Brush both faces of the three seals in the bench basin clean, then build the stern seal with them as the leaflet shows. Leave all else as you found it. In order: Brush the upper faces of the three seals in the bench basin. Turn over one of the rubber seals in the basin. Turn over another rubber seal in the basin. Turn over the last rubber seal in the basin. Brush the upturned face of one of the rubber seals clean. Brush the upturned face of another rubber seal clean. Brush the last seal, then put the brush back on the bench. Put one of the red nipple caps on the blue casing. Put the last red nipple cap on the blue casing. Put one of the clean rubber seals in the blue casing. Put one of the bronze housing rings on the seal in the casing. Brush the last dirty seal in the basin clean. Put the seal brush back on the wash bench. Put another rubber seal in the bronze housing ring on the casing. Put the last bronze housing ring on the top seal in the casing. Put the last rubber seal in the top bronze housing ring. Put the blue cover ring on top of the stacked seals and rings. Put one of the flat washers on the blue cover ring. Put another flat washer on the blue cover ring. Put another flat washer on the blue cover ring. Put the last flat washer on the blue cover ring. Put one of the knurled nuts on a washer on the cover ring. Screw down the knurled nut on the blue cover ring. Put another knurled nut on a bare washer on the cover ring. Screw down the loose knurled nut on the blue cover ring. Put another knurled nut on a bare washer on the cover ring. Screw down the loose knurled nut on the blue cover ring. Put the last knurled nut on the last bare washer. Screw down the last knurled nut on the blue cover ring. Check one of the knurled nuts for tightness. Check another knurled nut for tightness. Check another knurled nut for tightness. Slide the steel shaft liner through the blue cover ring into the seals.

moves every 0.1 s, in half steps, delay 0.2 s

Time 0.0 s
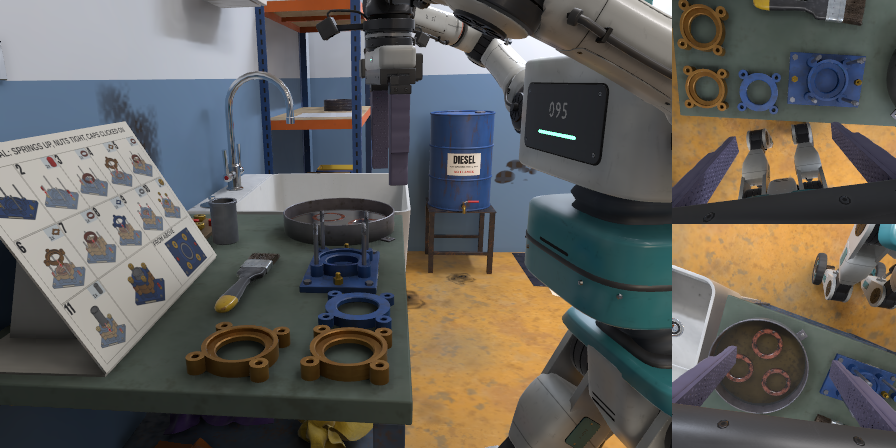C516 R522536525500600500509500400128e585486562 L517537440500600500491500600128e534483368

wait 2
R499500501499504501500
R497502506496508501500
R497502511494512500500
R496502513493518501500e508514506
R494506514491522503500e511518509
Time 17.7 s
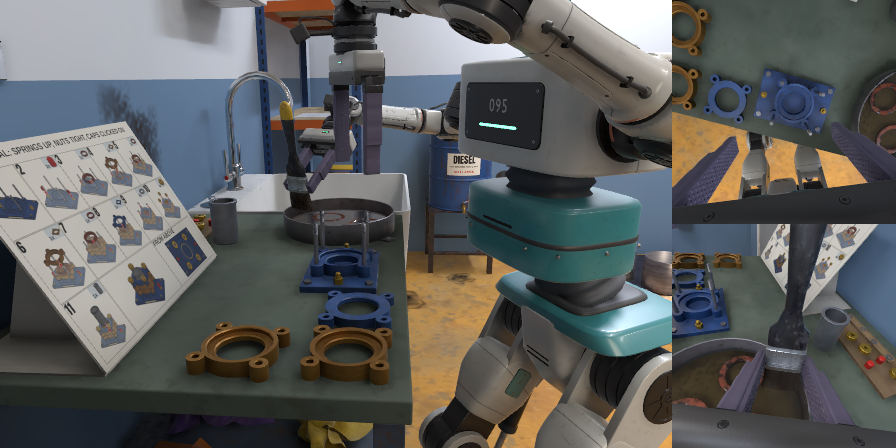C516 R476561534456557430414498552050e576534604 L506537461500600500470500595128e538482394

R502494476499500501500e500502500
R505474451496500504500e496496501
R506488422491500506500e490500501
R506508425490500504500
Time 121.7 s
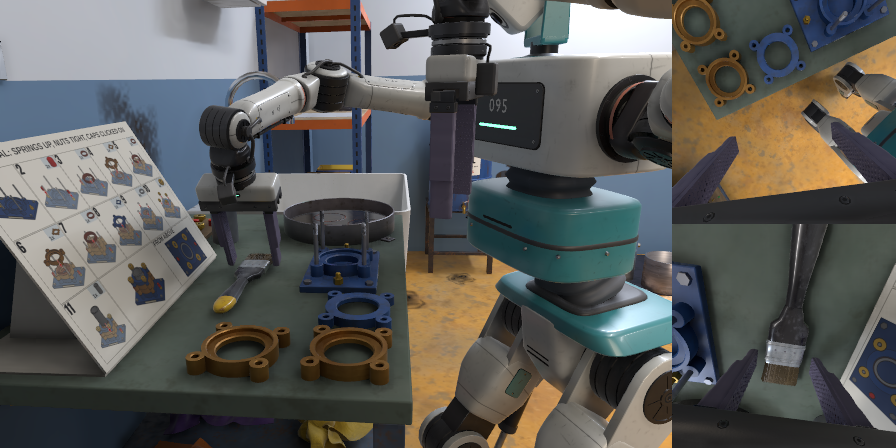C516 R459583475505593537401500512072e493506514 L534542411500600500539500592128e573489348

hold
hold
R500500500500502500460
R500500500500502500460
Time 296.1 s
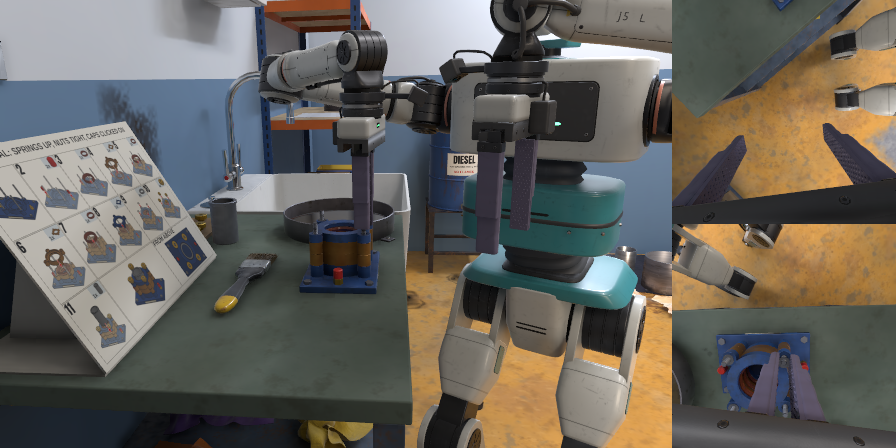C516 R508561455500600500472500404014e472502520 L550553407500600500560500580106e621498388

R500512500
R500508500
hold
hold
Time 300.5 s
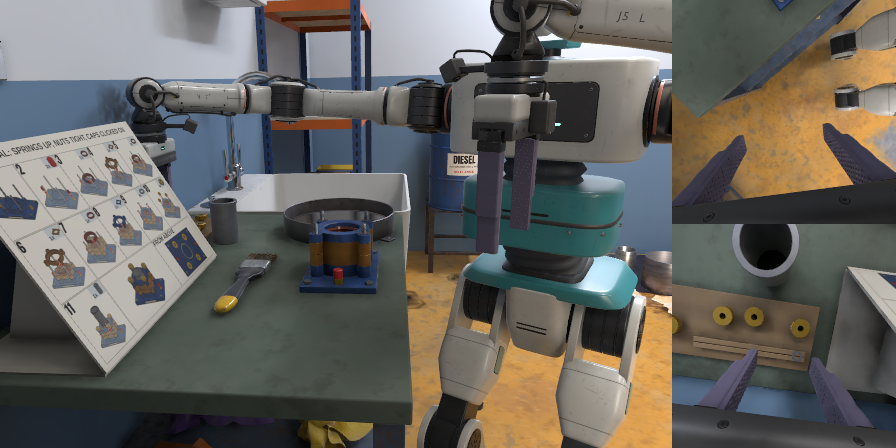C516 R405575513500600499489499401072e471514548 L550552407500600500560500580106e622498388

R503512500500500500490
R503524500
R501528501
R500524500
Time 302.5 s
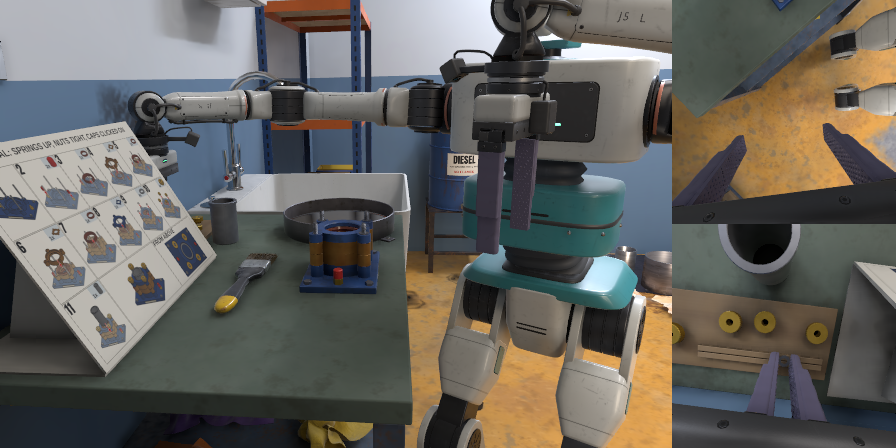C516 R405581513500600500488500401015e471516549 L550552407500600500560500580106e621498388

R501504516
R501504518
R503504517
R504496516
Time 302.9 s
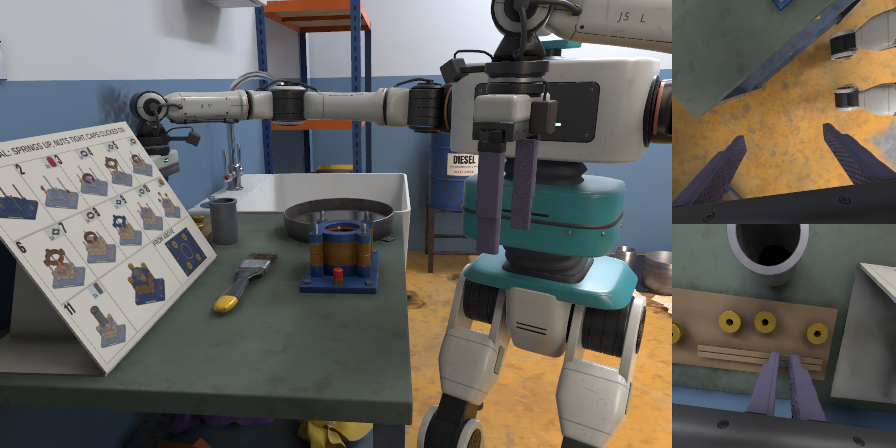C516 R405581514500600499489499401015e471516550 L550553407500600500560500580106e622498388

R507460510
R516418502
R538406494
R558416488
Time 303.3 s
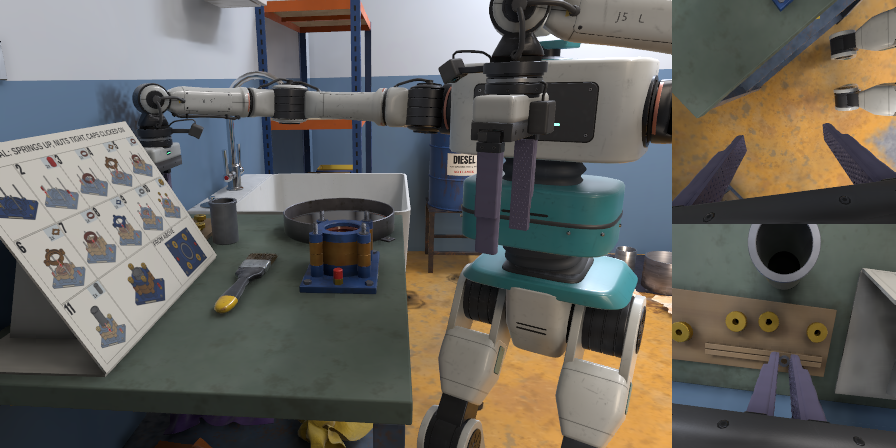C516 R407575517500600499488499401015e472516553 L550553407500600500560500580106e621498388

R572430483
R580436476
R583442468
R584450458
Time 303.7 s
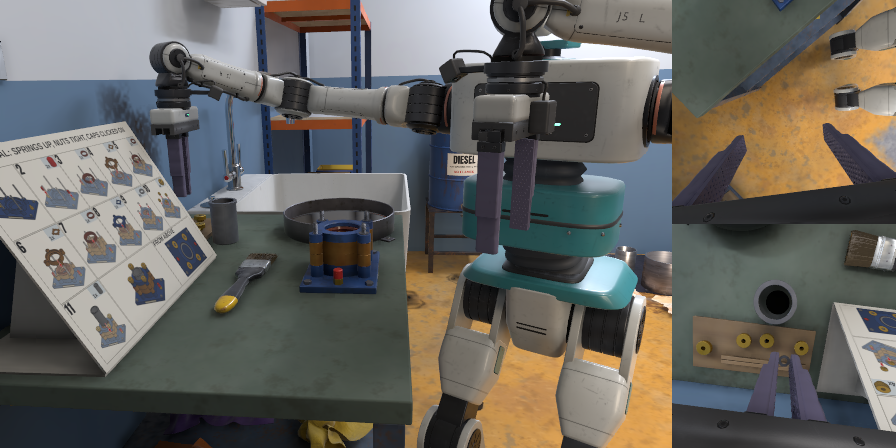C516 R420557514499600499488499401015e475513560 L550552407500600500560500580106e621498388

R583460451
R582468446e496486487
R579478441e496480484
R576488435e492484474
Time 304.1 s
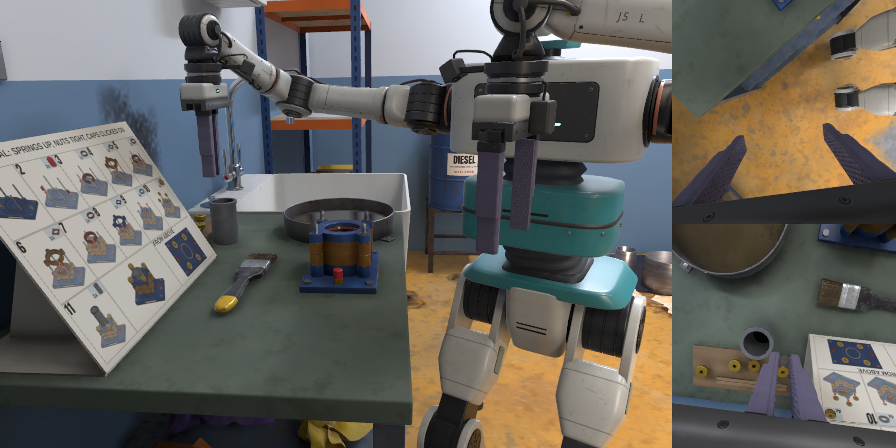C516 R438546505499600500488499401015e475512562 L550553407500600500560500580106e621498388

R573496432e489486466
R572504431500498497500
R571510429
R569518428
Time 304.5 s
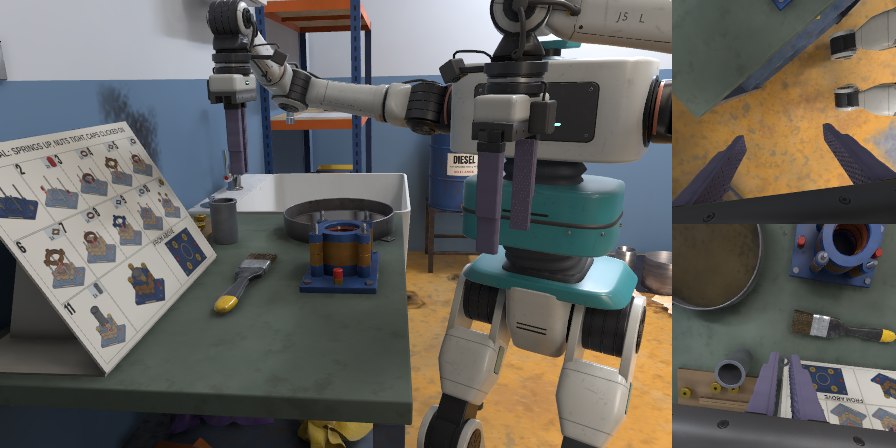C516 R454544490499600500488500401015e474508557 L550553407500600500560500580106e621498388

R566522428
R568526429
R569528431
R569530433e497486442
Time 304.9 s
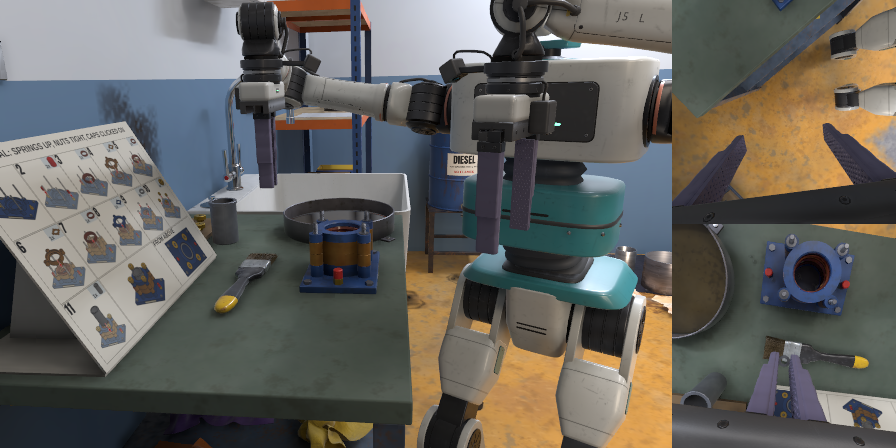C516 R470548474500600500489500401015e471506546 L550553407500600500560500580106e621498388

R570532438
R566532445
R540524467
R513514490
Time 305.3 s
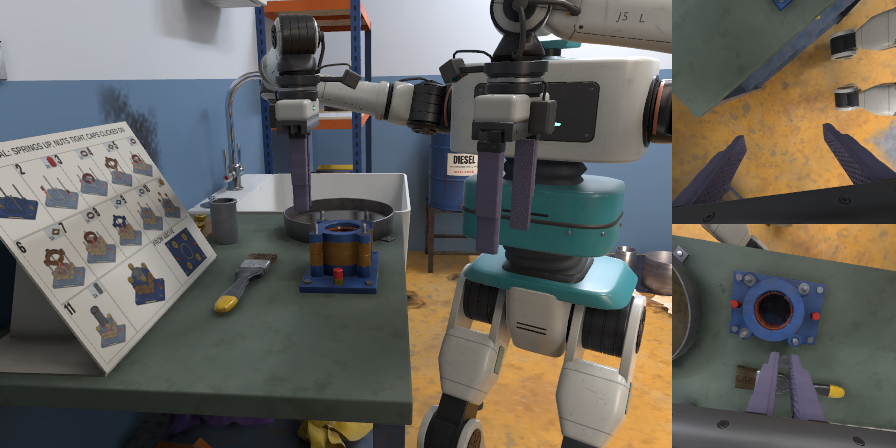C516 R485555460500600500489500401015e470504533 L550553407500600500560500580106e621498388

R500506500
R499502501
hold
hold
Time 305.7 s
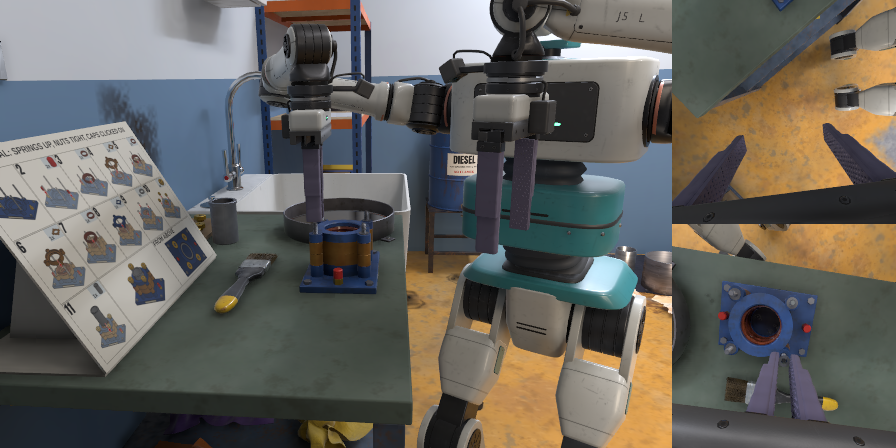C516 R488558457500600500489500401015e470504529 L550552407500600500560500580106e621498388

hold
R497502500
R497506500
R500508500
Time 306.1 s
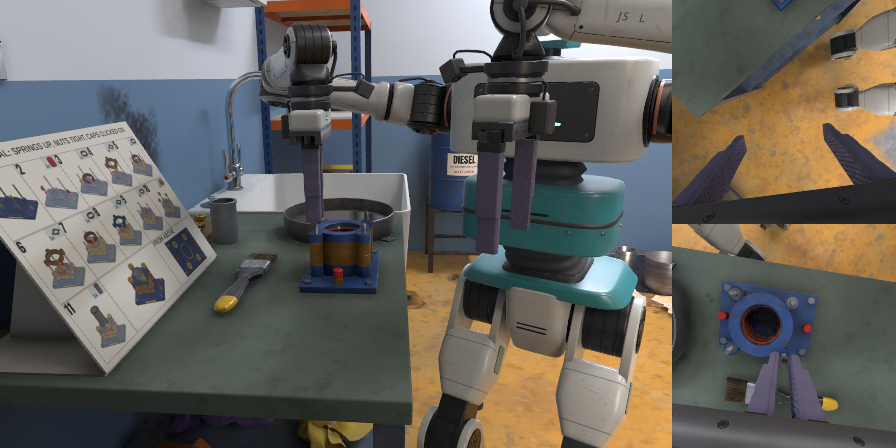C516 R488558457500600500489500401015e470505529 L550553407500600500560500580106e621498388

R500510500
R500512500
R500512500
R500512500
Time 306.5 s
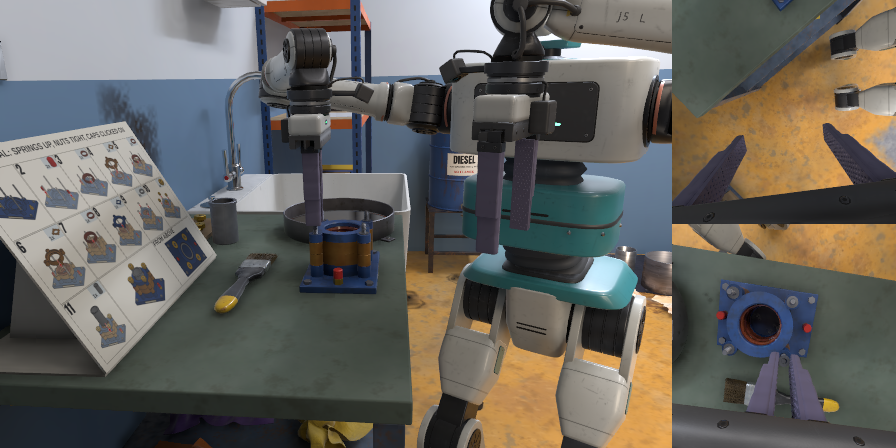C516 R488560457500600500489500401015e470505529 L550553407500600500560500580106e621498388

R500510500
R500510500
R500510500
R500508500
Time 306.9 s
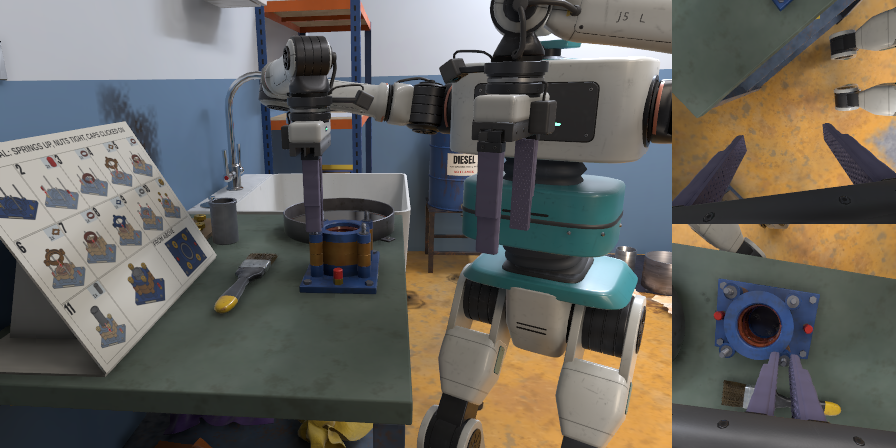C516 R488562457500600500489500401015e470506529 L550553407500600500560500580106e621498388

hold
hold
R500500500500500500510
R500500500500500500508
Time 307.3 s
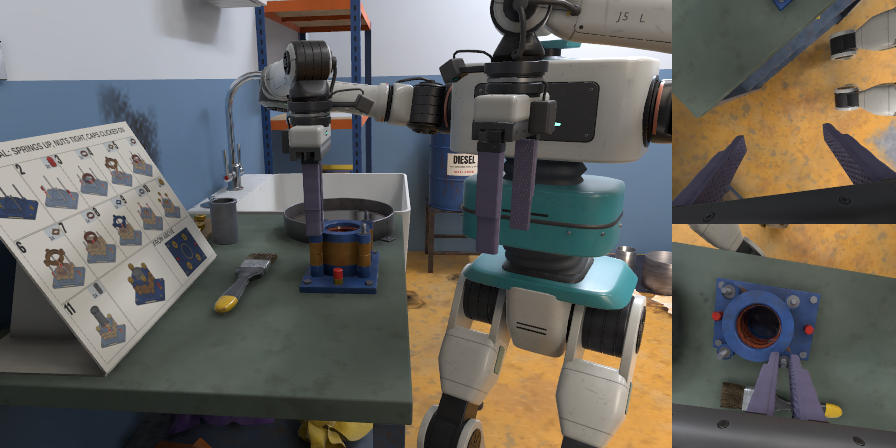C516 R488564457500600500489500401015e470507530 L550553407500600500560500580106e621498388

hold
hold
R500496500
R496468504500504500500
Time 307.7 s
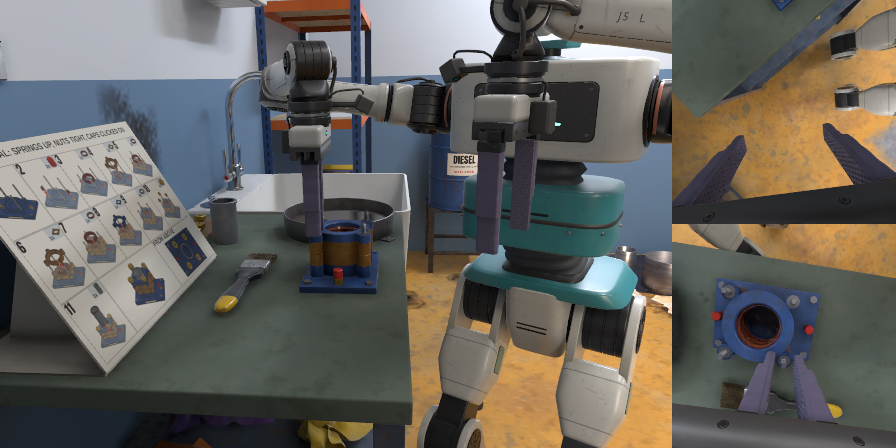C516 R488564457500600500489500401025e470507530 L550553407500600500560500580106e621498388

R490432513500506500503
R472440538500516500500
R451474564500530500506
R439496578501536499500
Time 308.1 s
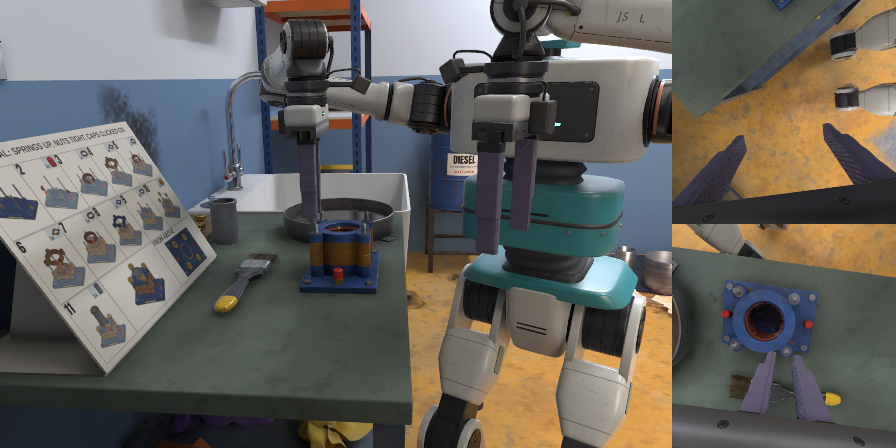C516 R487556459500600500487500401023e470505530 L550553407500600500560500580106e621498388

R438502580503538500503e509512578
R439502578501538501500
R441502580501538501500
R438504580501538501500
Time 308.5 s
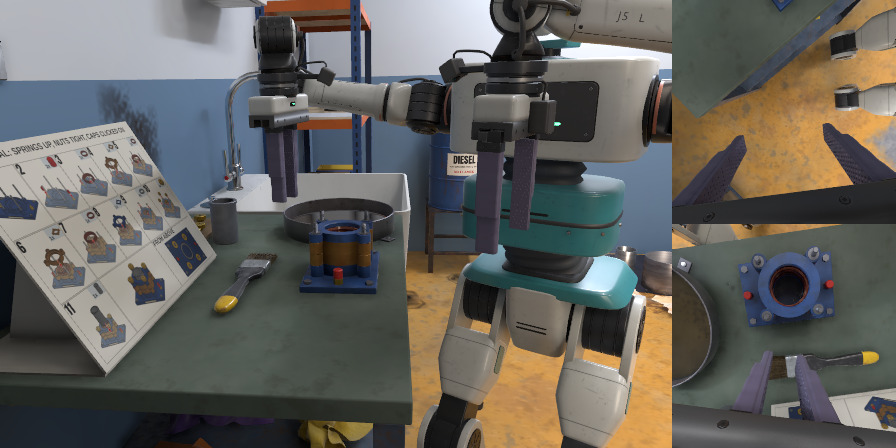C516 R475553474500600500462500408032e471507546 L550552407500600500560500580106e621498388

R438504580500536500505
R438502580501536501500
R439502578501538501503
R439504578503538500500
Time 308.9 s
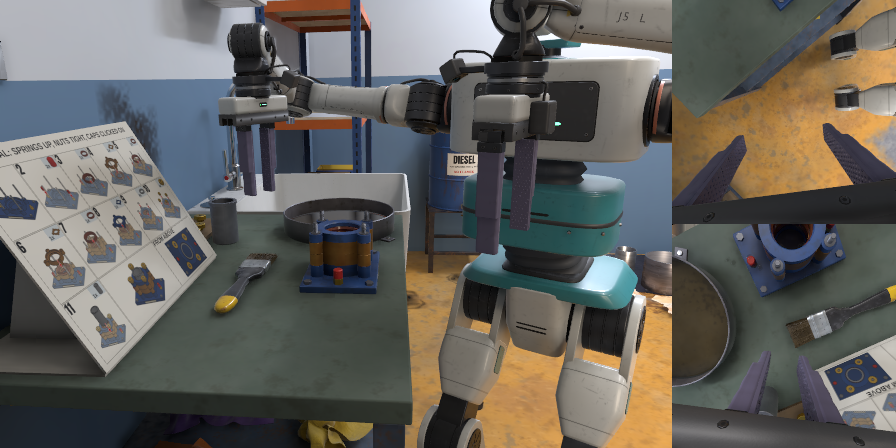C516 R461554492500600499437500422037e475512562 L550553407500600500560500580106e622498388

R438504580501538501500
R439506578501536501500
R439512578501536501500
R441522577501536501500
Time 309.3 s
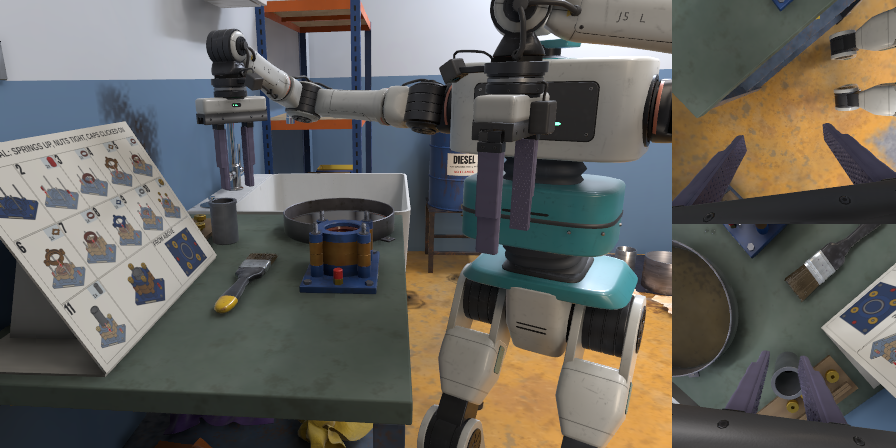C516 R446554512500600499415500447040e480516571 L550553407500600500560500580106e622498388

R444532574501536501503
R444538571501534501500
R442540573501534501500
R444540571501534501500
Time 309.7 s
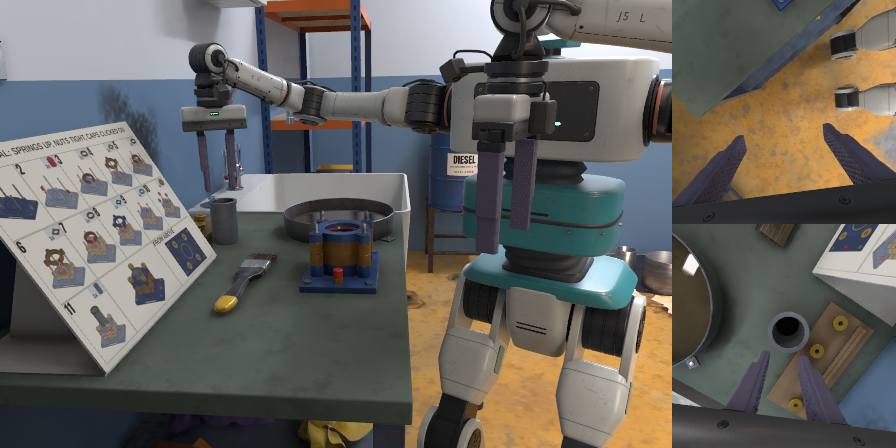C516 R433560529501600500404500472040e484518577 L550553407500600500560500580106e622498388

R444540571500534503500e504508504
R445544570500532503500e501506501
R448546567501530501500e496502496
R464532543501520501500
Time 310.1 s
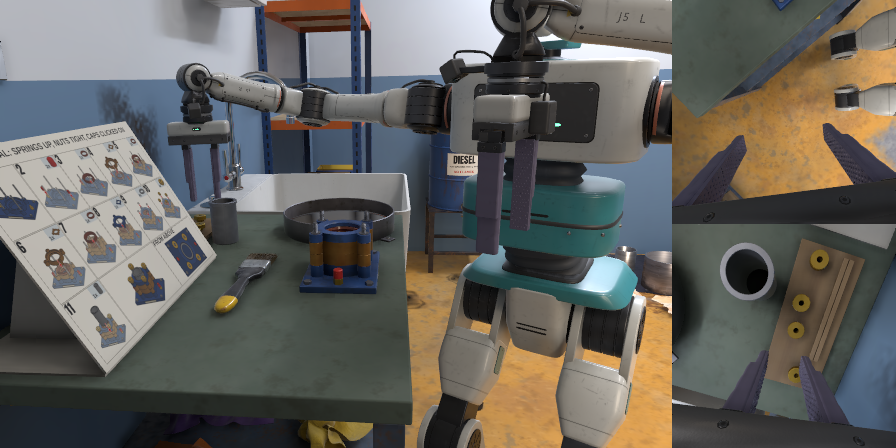C516 R421569545500600500400500499043e485519579 L550553407500600500560500580106e622498388

R486512514
hold
hold
R501526499
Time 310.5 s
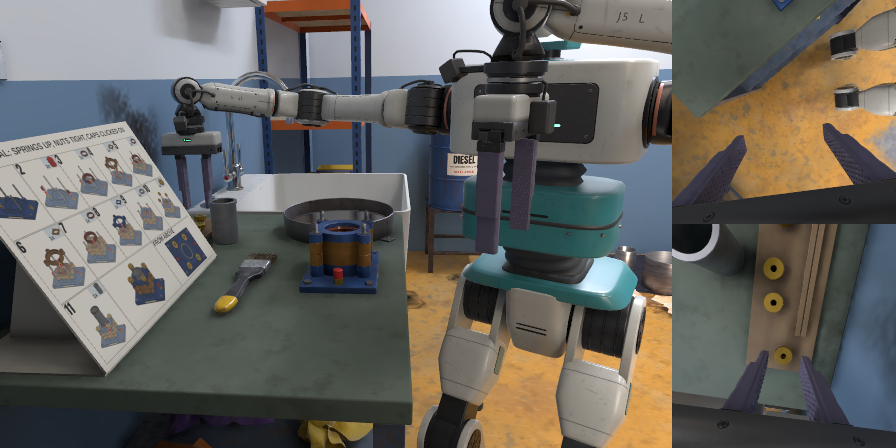C516 R415575553500600500401500510043e484519578 L550552407500600500560500580106e621498388

R501548499
R503538500
R500516500
R500504500
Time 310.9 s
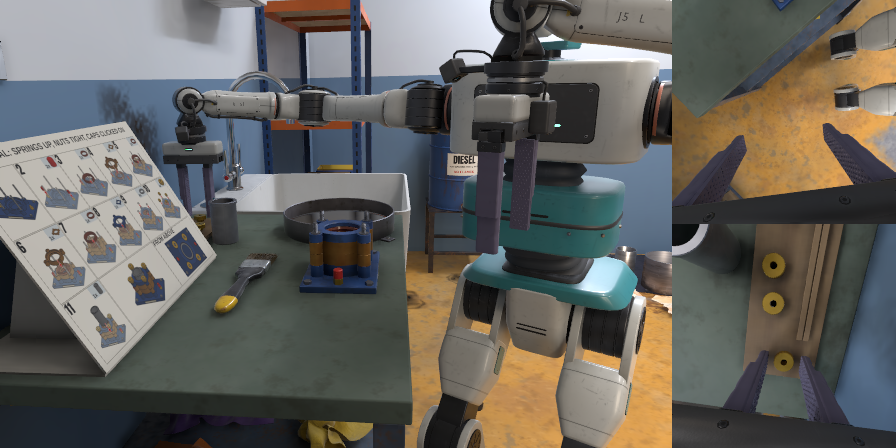C516 R415581553500600500401500510043e485520579 L550553407500600500560500580106e621498388

hold
R500500500500502500460
R500500500500502500460
R500500500500500500460
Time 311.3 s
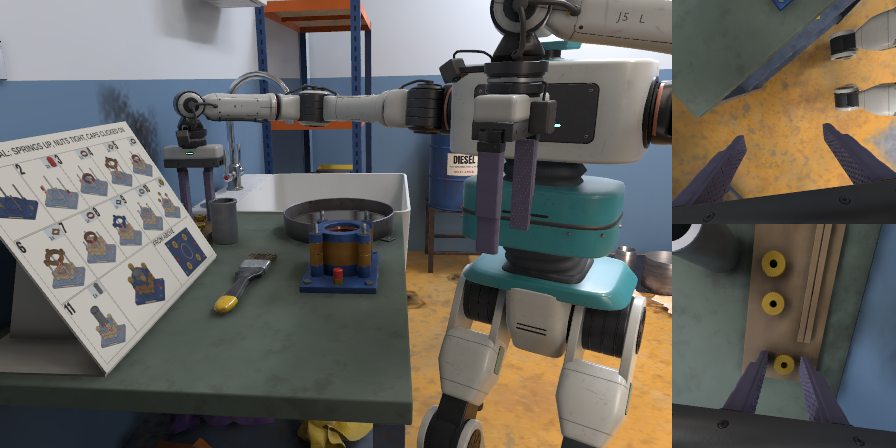C516 R415582553500600500401500510043e485520579 L550553407500600500560500580106e621498388

hold
R500500500500500500465
hold
hold
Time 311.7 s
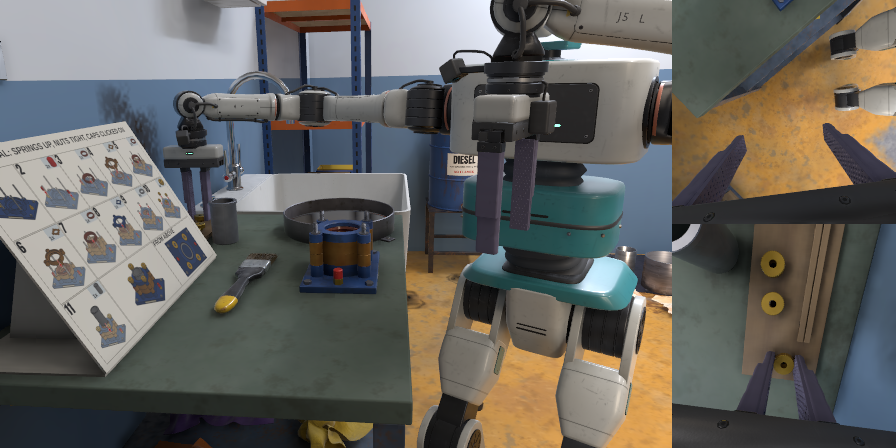C516 R415582553500600500401500511026e485520579 L550553407500600500560500580106e621498388

hold
hold
hold
R500454500
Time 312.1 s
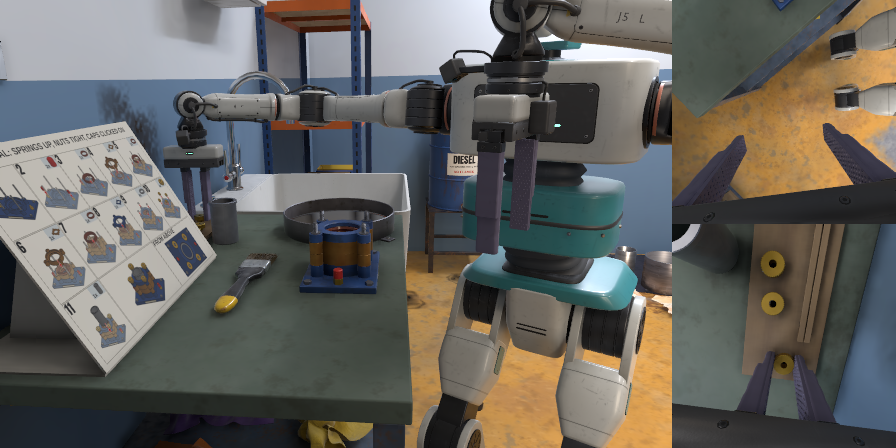C516 R415582553500600500401500511026e485520579 L550553407500600500560500580106e621498388

R501408499
R513396490
R529410478
R552444456
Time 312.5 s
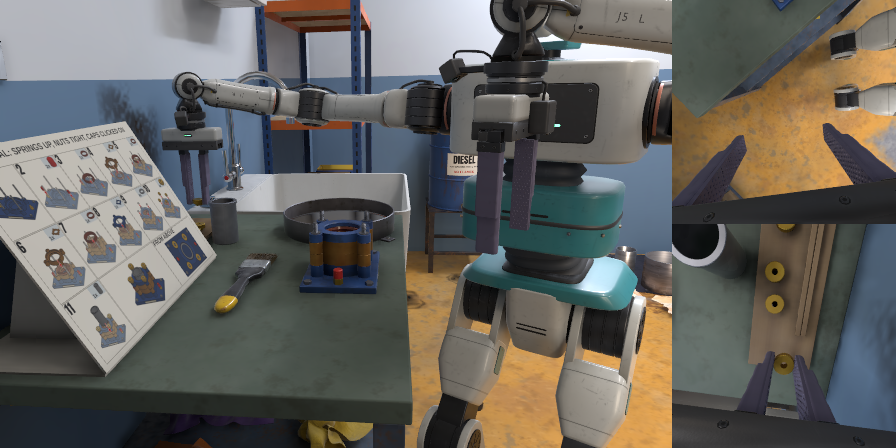C516 R415569552500600500401500511026e484519578 L550553407500600500560500580106e621498388

R572476439
R583492434
R586496434
R585498432e510508510
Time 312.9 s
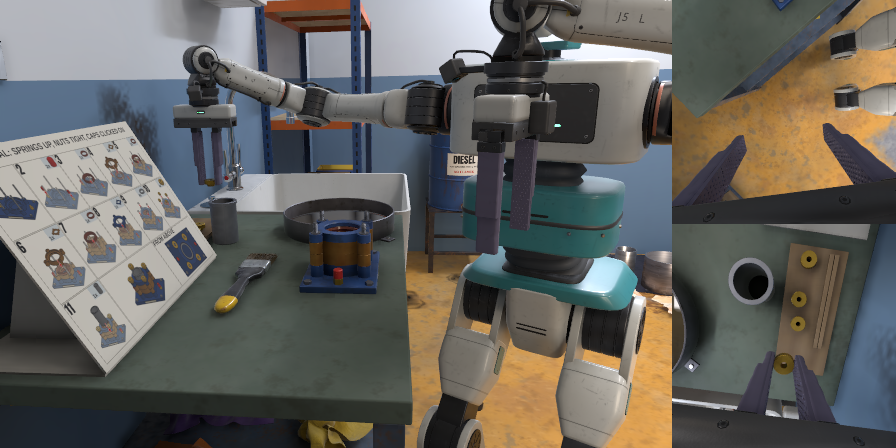C516 R425559544499600501401499511026e486519580 L550553407500600500560500580106e621498388

R585498429e503506503
R586496431e497502497
R586496431e493498493
R586498431e489494486
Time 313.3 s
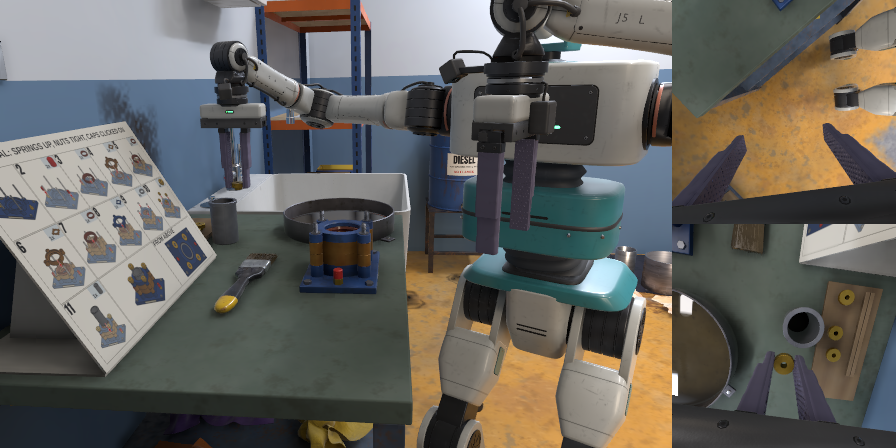C516 R446558527499600501401499511026e488520582 L550553407500600500560500580106e621499389

R586496431e483492480
R586496431
R585498429
R585498429
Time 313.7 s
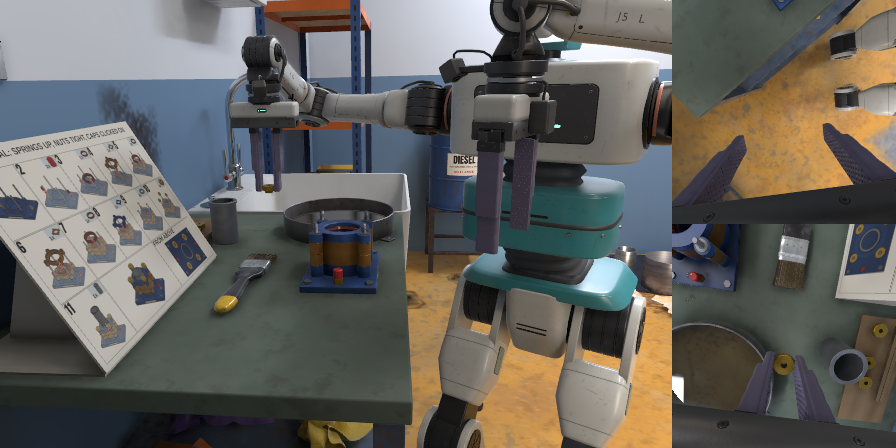C516 R465557512499600501401499511026e485519579 L550552407500600500560500580106e621499389

R586496431e470480446
R586496431e469472439
R586496431
R586498431
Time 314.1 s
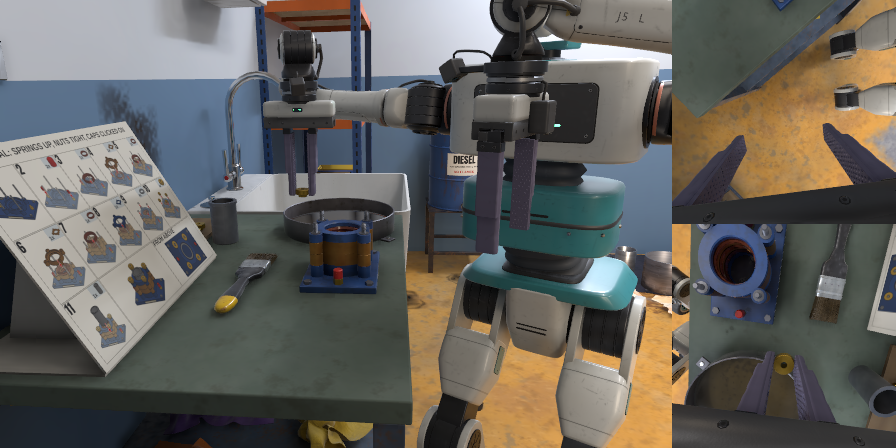C516 R483556497499600500401499511026e478516569 L550552407500600500560500580106e621498388

R586498431
R586496431
R580498436e490466404
R552504461
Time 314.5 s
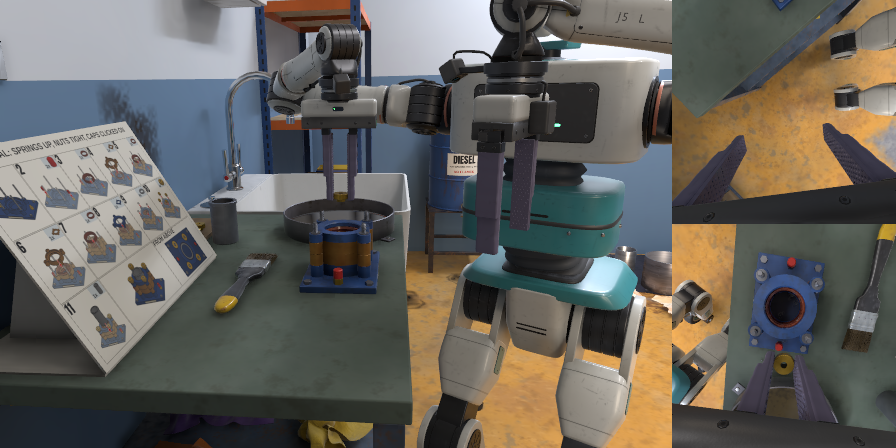C516 R502556482499600501401499511026e472509550 L550553407500600500560500580106e621498388

R517508486
hold
R500502500
hold
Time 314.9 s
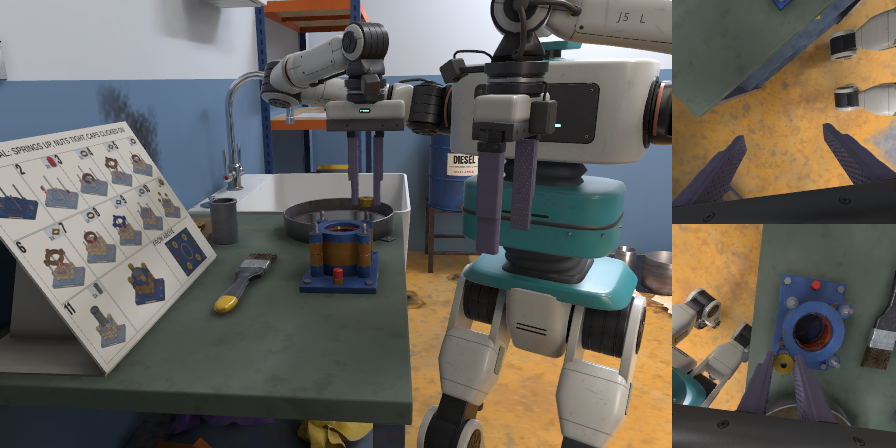C516 R510556475500600500401500511026e470505536 L550553407500600500560500580106e621498388

hold
hold
hold
R501500501
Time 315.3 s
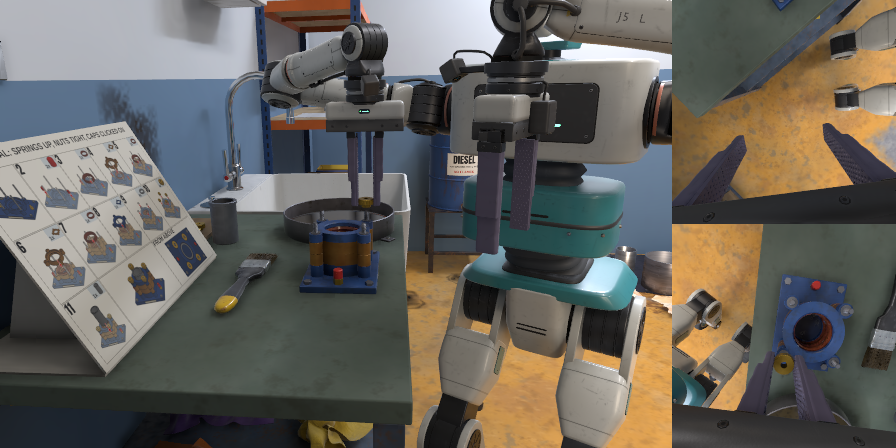C516 R510556475500600500401500511026e470505537 L550553407500600500560500580106e621498388

hold
hold
hold
R500502500
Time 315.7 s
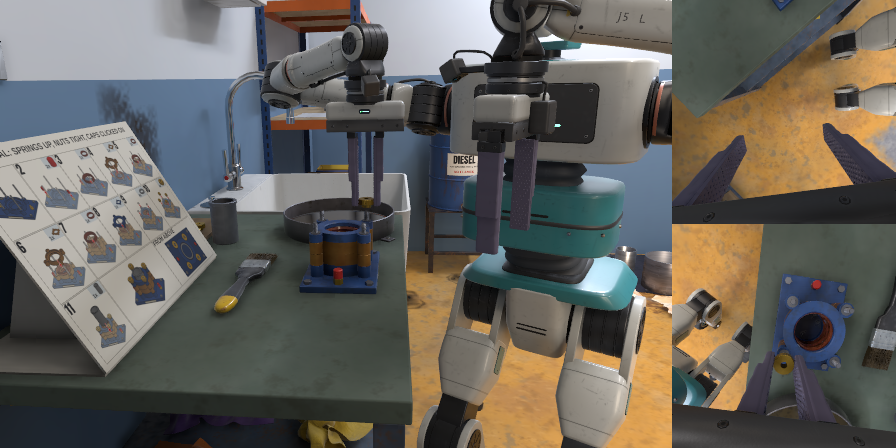C516 R510557475500600500401500511026e470505537 L550553407500600500560500580106e621498388

R500504500
R500506500
R500508500
R500510500
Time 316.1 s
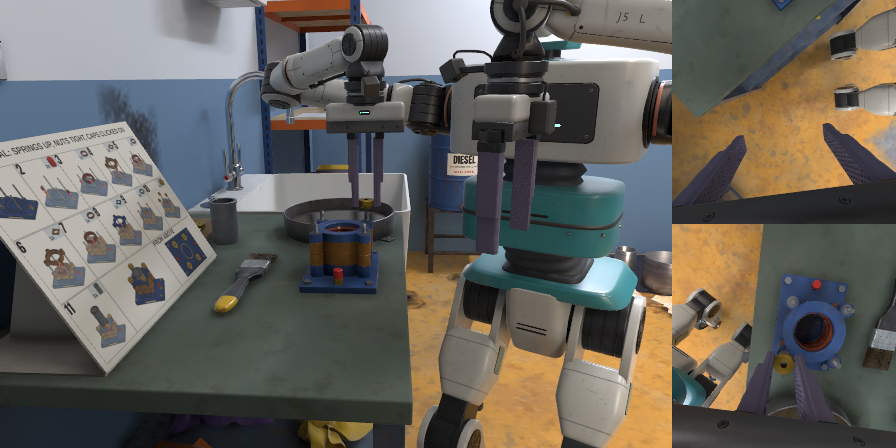C516 R510557475500600500401500511026e470505537 L550553407500600500560500580106e621498388

R500512500
R499512499
R500510500
R500510500
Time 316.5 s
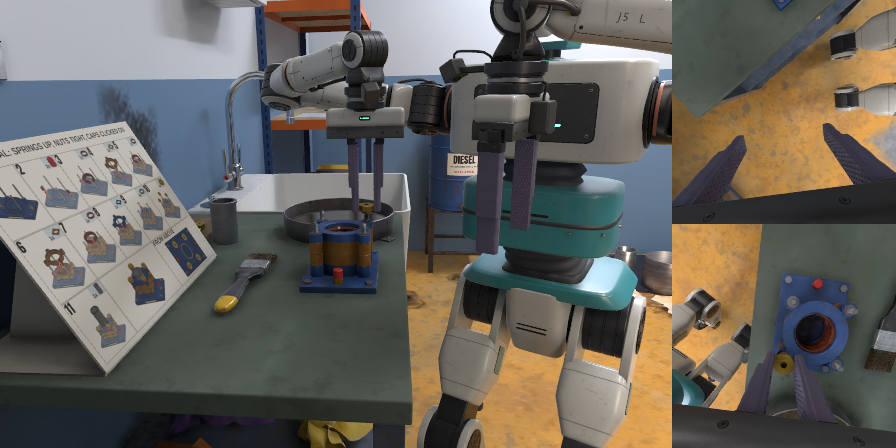C516 R510560475500600500401500511026e470506537 L550553407500600500560500580106e621498388

R500508500
hold
hold
R499502501500500500510
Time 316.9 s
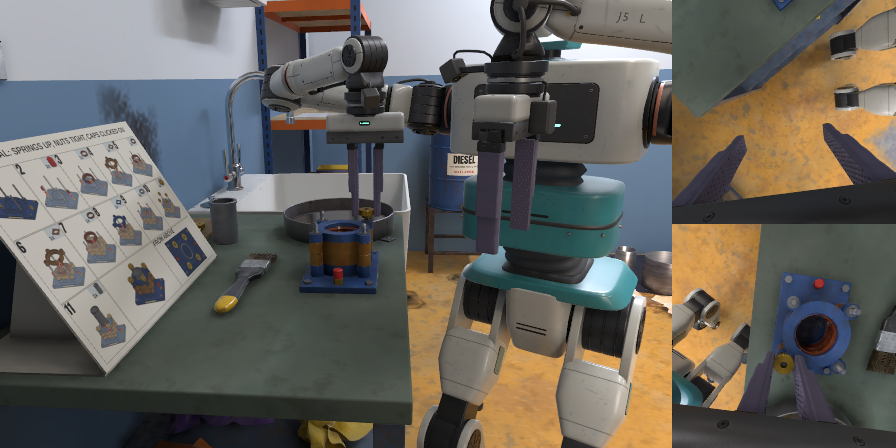C516 R510561475500600500401500511026e470507537 L550553407500600500560500580106e621498388

R499502501500500500508
hold
hold
R500502500
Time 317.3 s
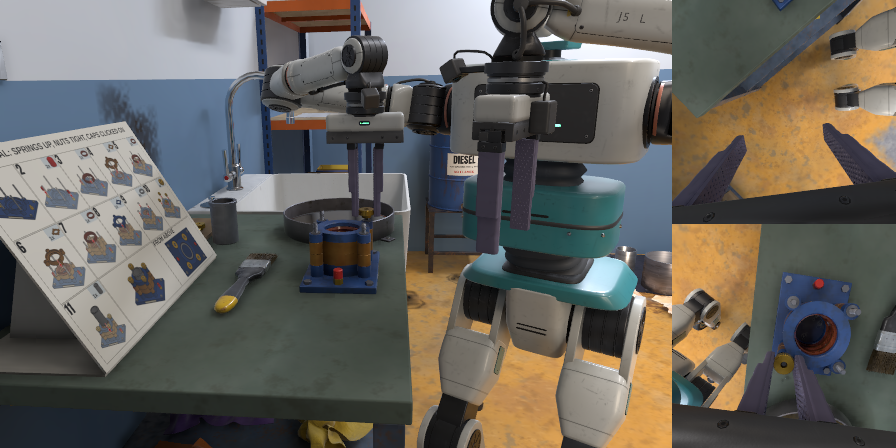C516 R510561475500600500401500511030e470507537 L550553407500600500560500580106e621498388

hold
R500500494
R497502486
R498504474
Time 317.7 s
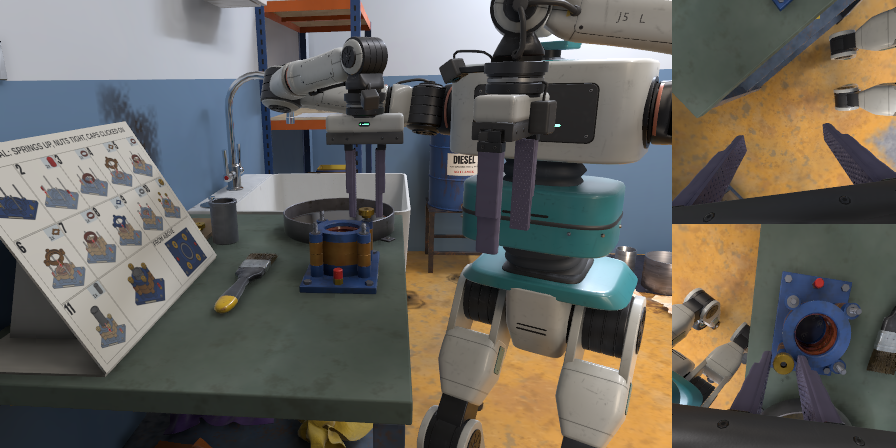C516 R510562475500600500401500511034e470507537 L550553407500600500560500580106e621498388

R498502463
R496500467
hold
R500500497
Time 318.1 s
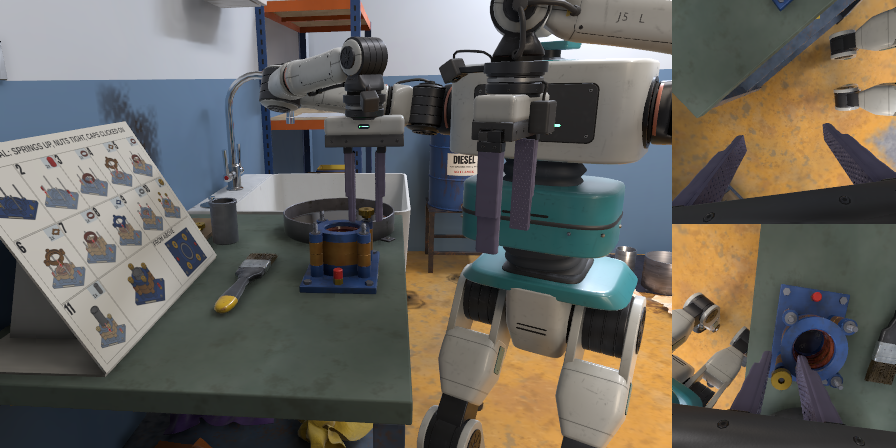C516 R510562469500600500401500511034e470507532 L550553407500600500560500580106e621498388

R500500500499500501466
hold
hold
hold
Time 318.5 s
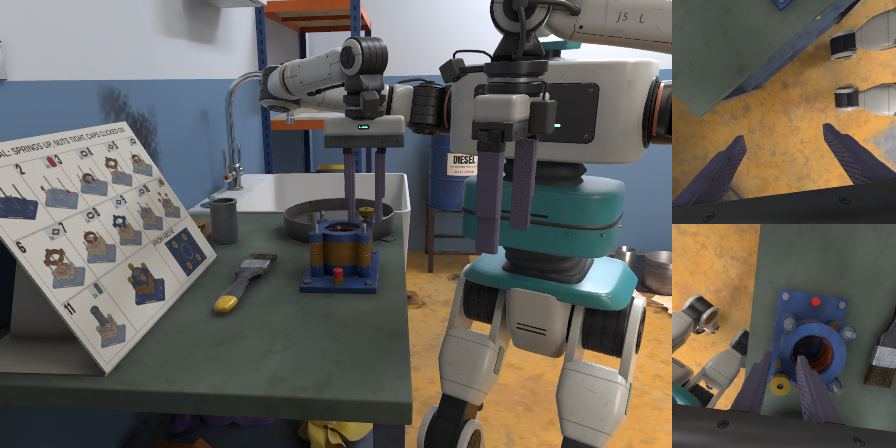C516 R509562468500600500401500511034e470507530 L550553407500600500560500580106e621498388

hold
hold
hold
R501500501
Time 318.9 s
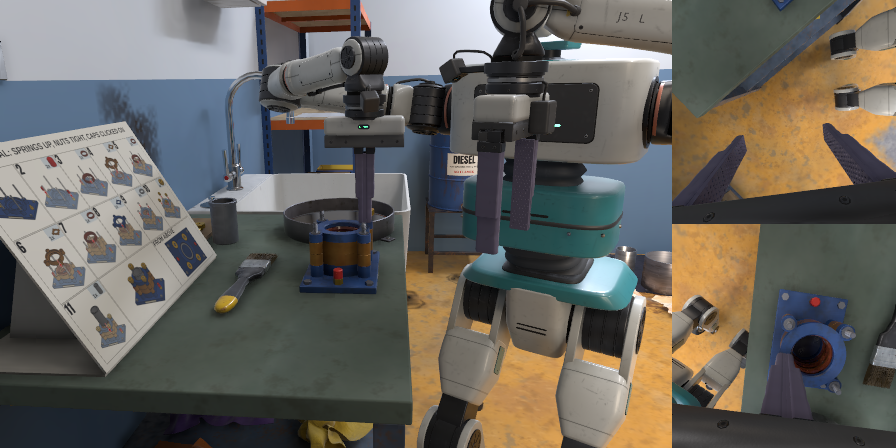C516 R509562468499600500401499511000e470507530 L550553407500600500560500580106e621498388

R499500504
R483500514
R468500522
R475500532
